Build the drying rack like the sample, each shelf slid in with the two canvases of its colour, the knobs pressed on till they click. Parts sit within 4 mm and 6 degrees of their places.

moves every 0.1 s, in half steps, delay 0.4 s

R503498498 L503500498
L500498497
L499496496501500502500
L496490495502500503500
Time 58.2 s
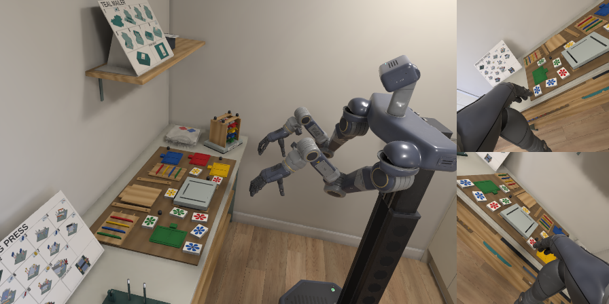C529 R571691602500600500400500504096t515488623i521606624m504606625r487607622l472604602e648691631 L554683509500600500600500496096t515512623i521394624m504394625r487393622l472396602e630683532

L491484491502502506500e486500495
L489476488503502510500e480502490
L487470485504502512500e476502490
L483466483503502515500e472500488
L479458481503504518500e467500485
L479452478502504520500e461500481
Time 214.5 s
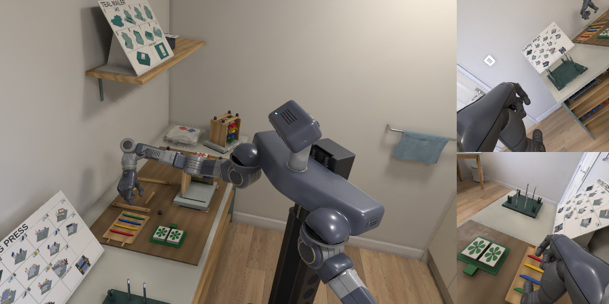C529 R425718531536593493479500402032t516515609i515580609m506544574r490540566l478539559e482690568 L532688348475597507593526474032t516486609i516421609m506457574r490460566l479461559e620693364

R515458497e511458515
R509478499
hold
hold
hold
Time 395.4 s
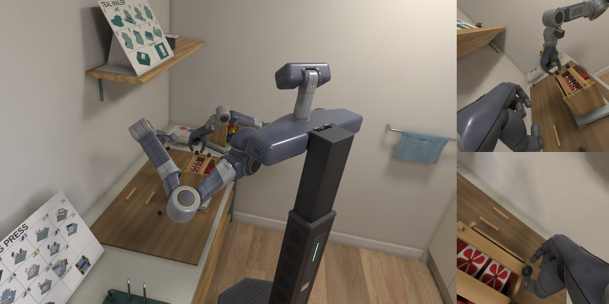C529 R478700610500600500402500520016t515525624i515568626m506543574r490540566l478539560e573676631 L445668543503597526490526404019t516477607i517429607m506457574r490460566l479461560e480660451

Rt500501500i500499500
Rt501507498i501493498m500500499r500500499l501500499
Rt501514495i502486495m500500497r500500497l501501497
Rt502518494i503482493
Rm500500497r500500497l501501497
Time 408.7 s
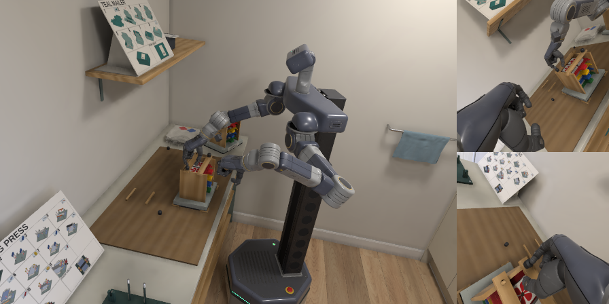C529 R475698575497600497405496469016t515525624i516566624m507544574r490540566l479539559e505677658 L513668503480597516576526441019t516477607i517429607m506457574r490460566l479461560e609660485

R505546506i499508502
R503548508i499508502
R503548508i499509502
R502540506
R504528505
R502516503i499509502
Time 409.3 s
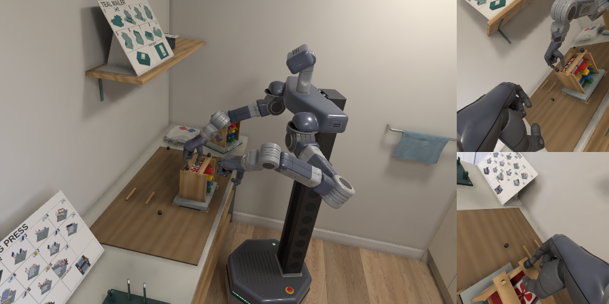C529 R475697574496600497405495469016t515525624i515567625m507544574r490540566l479539559e505677658 L514668503479597516576526441019t516477607i517429607m506457574r490460566l479461560e609660485

R502504503
R501496504i499508502
R501488504e494482495
R500484503i500501500
R498484501i501494498
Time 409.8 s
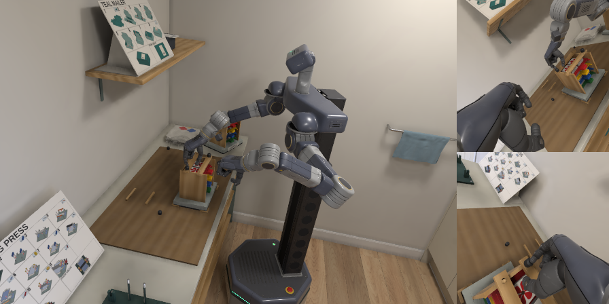C529 R476697574498600498405498468017t515525624i515569626m507544575r490540566l479539559e505677657 L513668503480597516576526441019t516477607i517429607m506457574r490460566l479461560e609660485

R493490497i501494498
R484494495i500496499
R479506495
R482522496
R492528499
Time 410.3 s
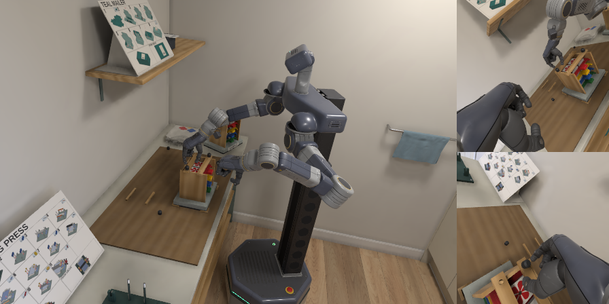C529 R475694574500600500405500469019t515524624i515572626m507544575r490540566l479539559e504674656 L513668503480597516576526441019t516477607i517429607m506457574r490460566l479461560e609660485

R498524501
R501516502t500504500i500494500
R501512502
Rt500504500i500493499
R502502503t500504500i501493499
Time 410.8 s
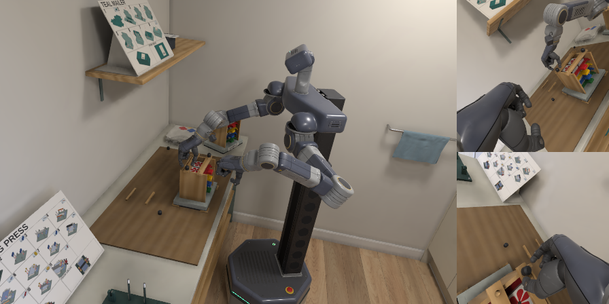C529 R470699573501600500405501469018t515524624i515570626m507544575r490540566l479539559e504675655 L513668503480597516576526441019t516477607i517429607m506457574r490460566l479461560e609660485

Ri501494500
Rt500504500i500498500
Rt501505498i501495498m500500499
Rt502512496i502489495m500500497r500500497l500500498
Rt502517494i503483493
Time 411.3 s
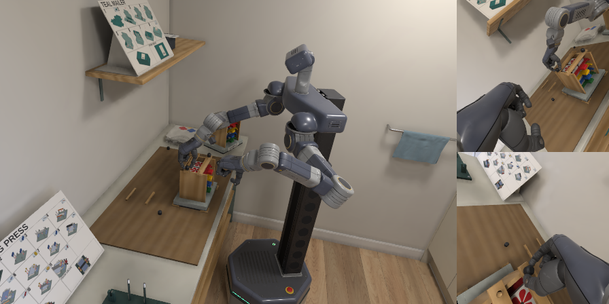C529 R470701573500600500405500469008t515529624i516561626m507544575r490540566l479539559e505676655 L513668503480597516576526441019t516477607i517429607m506457574r490460566l479461560e609660485

Rm500500497r500500497l501500497
Rm500500497r500500497
Rm500500497l501500498
Rm500500497r500500497l500500498
hold
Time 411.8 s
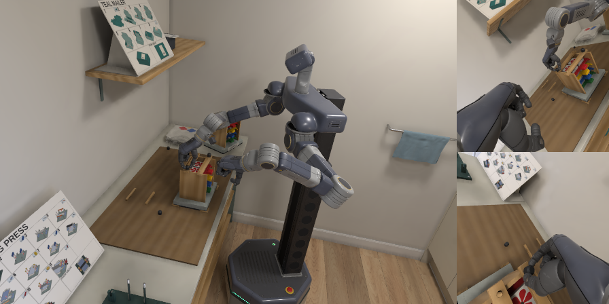C529 R470701573501600500405500469006t515531624i516559624m507544572r490540563l479539557e505676655 L513668503480597516576526441019t516477607i517429607m506457574r490460566l479461560e609660485

Rm500500497r499500497l500500498
R501496502
R501492502m500500497r500501498l500501498
R502492503
Rm500500497
Rm500501498r499501499l500501499
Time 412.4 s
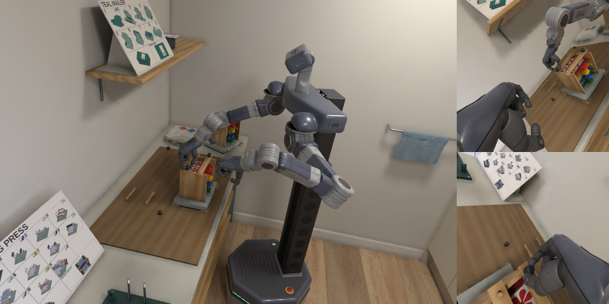C529 R470701573501600500405500469006t515531624i516559624m507544567r490540559l479540553e505676655 L513668503480597516576526441019t516477607i517429607m506457574r490460566l479461560e609660485

hold
hold
R501496502r500502499
R501494502
hold
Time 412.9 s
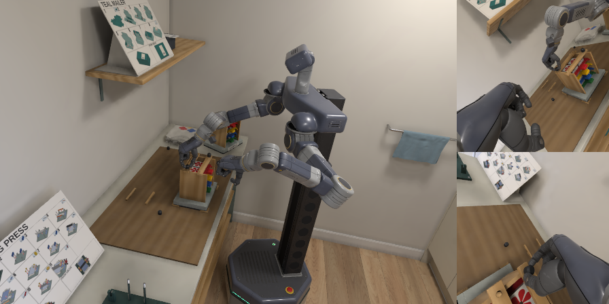C529 R470700573501600500405500469006t515531624i516559624m507545563r490541557l478541551e504675655 L513668503480597516576526441019t516477607i517429607m506457574r490460566l479461560e609660485

hold
R502498503
hold
R502496503
R502488503
R501478502
R503472500
R502474503
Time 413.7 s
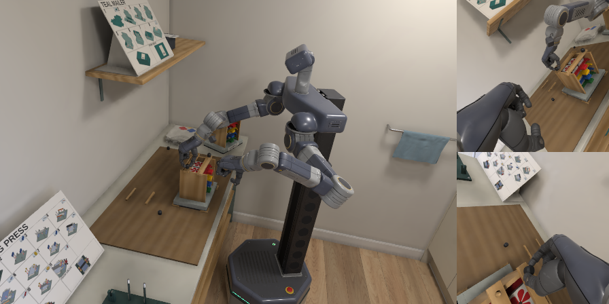C529 R470699573501600500405500469006t515531624i516559624m507545563r490543556l478541551e504675655 L513668503480597516576526441019t516477607i517429607m506457574r490460566l479461560e609660485

R502484503
R502494503
hold
hold
R505492521e497496517
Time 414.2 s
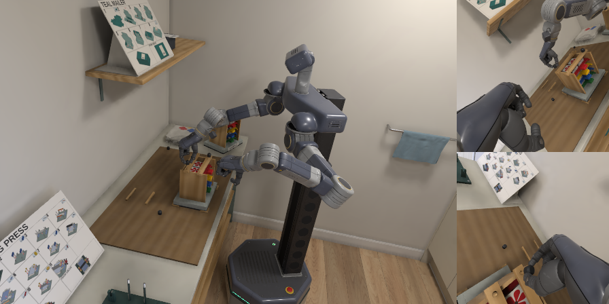C529 R470693573500600500405500469006t515531624i516559624m507545563r490543556l478541551e503672654 L513668503480597516576526441019t516477607i517429607m506457574r490460566l479461560e609660485

R511488542e499500536
R515492568e504512556
R519498588e510520572
R523500600
R523498600
R521500591
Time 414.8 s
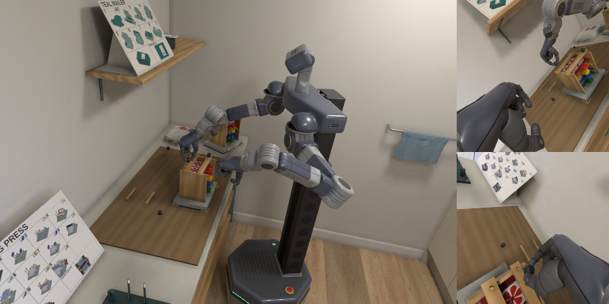C529 R472692578500600500405500469006t515531624i516559624m507545563r490543556l478541551e503673661 L513668503480597516576526441019t516477607i517429607m506457574r490460566l479461560e609660485

R519502578
R514508554
R507512534e517510530
R505508516
hold
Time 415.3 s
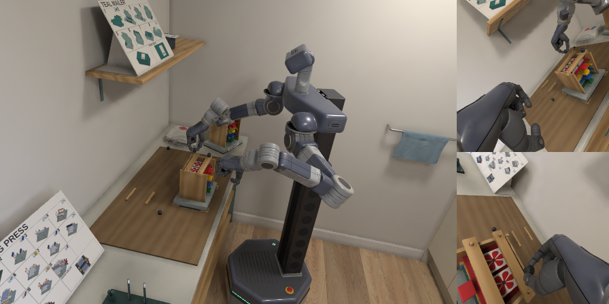C529 R476692602500600499405500469006t515531624i516559624m507545563r490543556l478541551e509679678 L513668503480597516576526441019t516477607i517429607m506457574r490460566l479461560e609660485

R502500503
hold
hold
R501510502500500503500
R501522502498500504500
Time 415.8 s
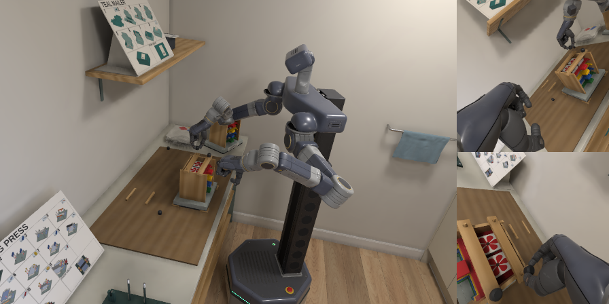C529 R478694610501600500405500469006t515531624i516559624m507545563r490543556l478541551e513682686 L513668503480597516576526441019t516477607i517429607m506457574r490460566l479461560e609660485

R503524500
R503518500498500501500
R502512503
R502510503
R501508502
R501506502
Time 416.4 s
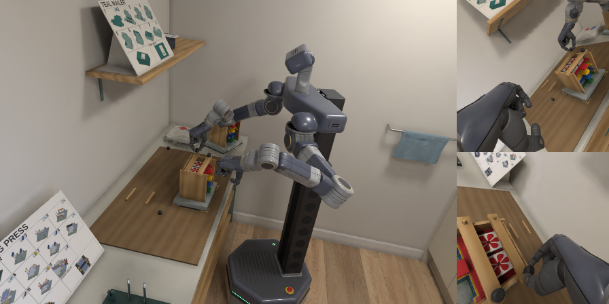C529 R478698610499600499405499469006t515531624i516559624m507545563r490543556l478541551e515685686 L513668503480597516576526441019t516477607i517429607m506457574r490460566l479461560e609660485

hold
hold
Rt501512497i502488496
Rt500504499i500496499
Rt500499500i500501500
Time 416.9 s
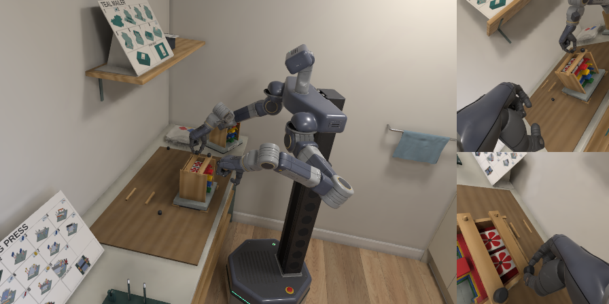C529 R478701609499600499405498469006t515531624i516559624m507545563r490543556l478541551e516687687 L513668503480597516576526441019t516477607i517429607m506457574r490460566l479461560e609660485

Rt500498500i500502500
Rt500497500i500503500
Rt500496500i500504500
Ri500504500m500500501
Ri499504500m500499505r500499502l501498503
R502496503t500499500i499503500m499499506r500498506l500498505
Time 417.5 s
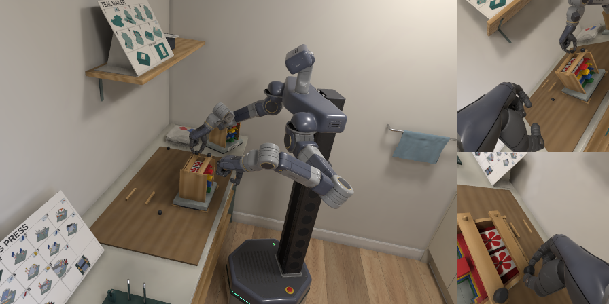C529 R478701609499600499405498469009t515530624i516562625m507545563r490543556l478541551e516687687 L513668503480597516576526441019t516477607i517429607m506457574r490460566l479461560e609660485

R502488503502500499500t500499501m499500506r500499504
R504478505i500502501m500500503r500497504
R508472504502500499500t500499500m500500502r500498504l501500502
R515470507m500500502
R521480509m500500502l501500502
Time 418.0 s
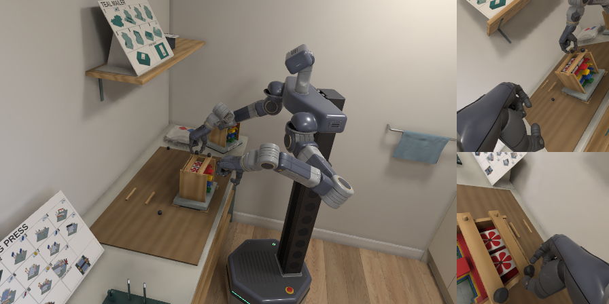C529 R478701610499600499405498469015t515526624i515567625m507544567r490542559l479540554e516687687 L513668503480597516576526441019t516477607i517429607m506457574r490460566l479461560e609660485

R523492511m500500502r500501502l500500502e501496509
R519502509m500500502
R512506506m500500502
R508508504
R502510503m500500501
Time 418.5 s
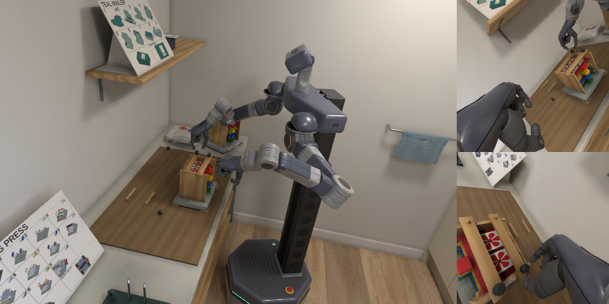C529 R481694611500600500405500469018t515525624i515570626m506544571r490539564l479539558e514684686 L513668503480597516576526441019t516477607i517429607m506457574r490460566l479461560e609660485

R501514502
R502516503
R504518505
R504524505
R502530503
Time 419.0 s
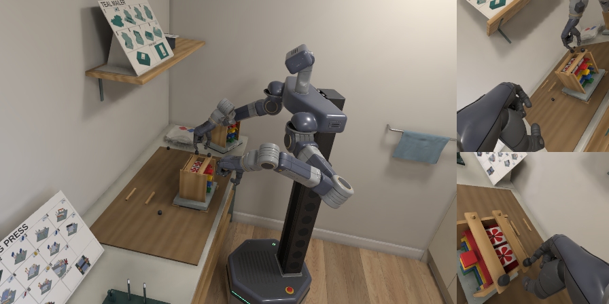C529 R483696612500600500405500469018t515524624i515570626m507544573r490540566l478539559e515685687 L513668503480597516576526441019t516477607i517429607m506457574r490460566l479461560e609660485

R504536505
Ri500501500
hold
Ri500502501
Ri500503502
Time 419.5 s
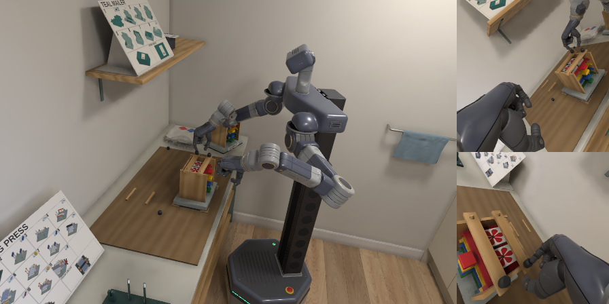C529 R483697612496600498405496469017t515524624i515568625m507544574r490540566l478539559e517687689 L513668503480597516576526441019t516477607i517429607m506457574r490460566l479461560e609660485

R505534504
R505542504i500504503
R506548505
R506550505i499506503
Ri499506503
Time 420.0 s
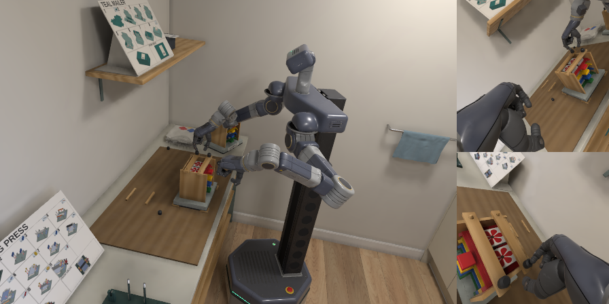C529 R483698612495600498405495469016t515524624i515567624m507544574r490540566l478539559e518688689 L513668503480597516576526441019t516477607i517429607m506457574r490460566l479461560e609660485

R505536504i499506503
R504522502i499507503
R501510502i500506503
R501500502e485484493
R502492503
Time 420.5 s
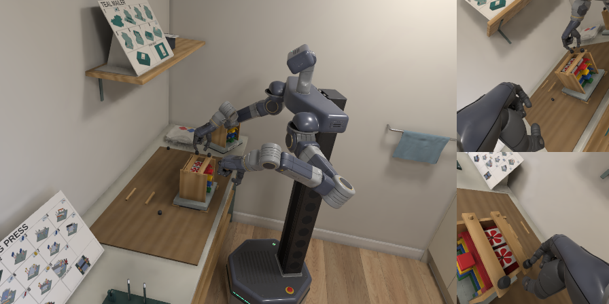C529 R483698612494600497405493469016t515524624i515567624m507544574r490540566l478539559e519688689 L514668503479597516576526441019t516477607i517429607m506457574r490460566l479461560e609660485

R501486502
R500486500i500499499
R497488500i500496498
R489494498
R481500494
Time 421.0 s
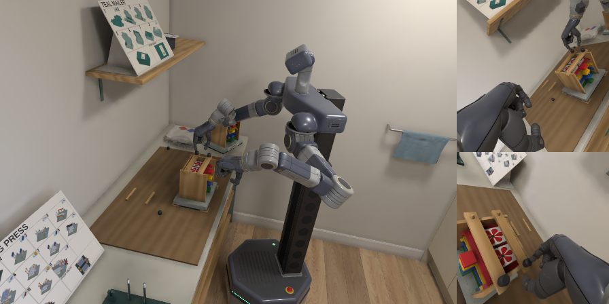C529 R483696612499600500405499469019t515524624i515573628m507544574r490540566l478539559e516686688 L513668503480597516576526441019t516477607i517429607m506457574r490460566l479461560e609660485

R481514494
R486526498
R493526500
R500520503t501503501i500494500
R502514503
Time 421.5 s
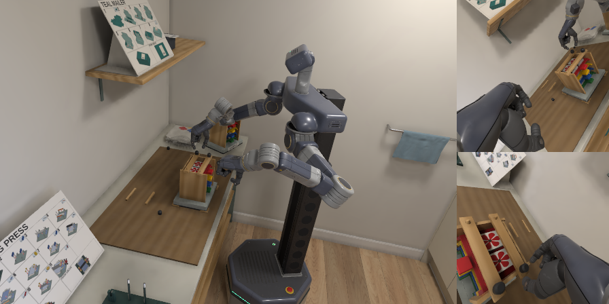C529 R479695610500600500405500469017t515524624i515569626m507544574r490540566l478539559e514684686 L513668503480597516576526441019t516477607i517429607m506457574r490460566l479461560e609660485

R501510502t500504500i500493499
Rt500506500i501493500
hold
Rt500505500i500499500
Rt501506498i501493497
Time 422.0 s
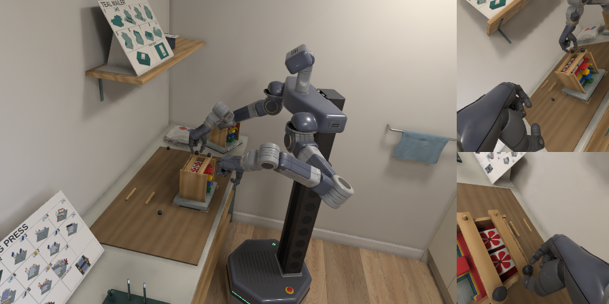C529 R478700610500600500405500469013t515527625i515564626m507544574r490540566l478539559e516687686 L513668503480597516576526441019t516477607i517429607m506457574r490460566l479461560e609660485

Rt501513496i502486495m500500497r500500497l501500498
R502500503t501518493i503481492
Rm500500497r500500497l501500497
Rt501518494i503481493m500500497r500500497
Rt502518494m500500497r500500497l501500498
Rm500500497r500500497l500500498
